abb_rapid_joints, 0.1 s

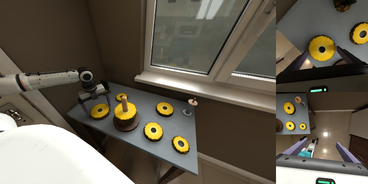R joints -21 140 47 88 -44 102 -147, 402 -282 413, 0 0 -100, 0 -100 0, 128. L joints 117 93 -129 111 84 -80 88, 339 478 42, 0 0 -100, 94 -35 0, 128. Torso joints 395. Base. Head 33 40. Camera 142 46 524, 65 41 -64, 54 -84 0
T_ROB_R: MoveAbsJ [-21.3,139.8,46.8,88.1,-43.7,102.3,-146.7], vmax, fine, tool0;
T_ROB_R: g_MoveTo 128.0;
T_ROB_L: MoveAbsJ [117.0,93.4,-128.7,110.7,84.4,-79.6,87.5], vmax, fine, tool0;
T_ROB_L: g_MoveTo 128.0;
Set_torso [395.0];
Set_base [0.0,0.0,0.0];
Set_head [32.5,40.1];

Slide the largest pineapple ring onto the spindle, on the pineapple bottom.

T_ROB_L: MoveAbsJ [115.5,92.8,-129.6,109.7,84.0,-77.1,87.3], vmax, fine, tool0;
